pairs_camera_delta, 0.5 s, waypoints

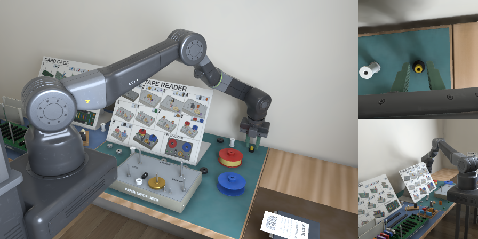R 310 108 1228, 5 80 59, 91 21 -36, 29. Base. Camera 1389, 4 -90 -43

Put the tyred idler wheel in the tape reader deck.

position x=+0 y=-2 z=-1 grip=-29 | base forward=+0 left=+0 turn_left=+0.0
